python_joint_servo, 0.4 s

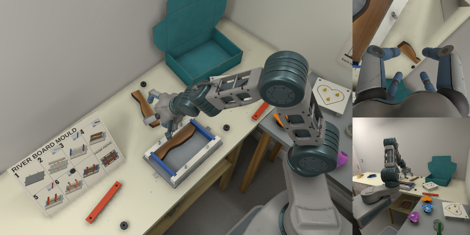R joints 42 -73 26 114 14 6 25, 654 70 110, 59 7 -80, 81 -2 59, 78, tips 0 -49 157, 49 0 157, 0 48 158, -49 0 157. Torso joints 522. Base. Camera 111 435 1049, 43 -35 -83, -65 -76 -1
arm.servo_j([0.738, -1.266, 0.446, 1.998, 0.242, 0.097, 0.429])
arm.gripper.move(0.078)
arm.move_thumb(0.000, -0.049, 0.157)
arm.move_index(0.049, 0.000, 0.157)
arm.move_middle(0.000, 0.048, 0.158)
arm.move_ring(-0.049, 0.000, 0.157)
torso.move(0.522)
base.move(0.000, 0.000, 0.000)

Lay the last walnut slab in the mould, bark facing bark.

arm.servo_j([0.648, -1.068, 0.540, 1.748, 0.138, 0.434, 0.128])
arm.gripper.move(0.079)
arm.move_middle(0.000, 0.049, 0.158)
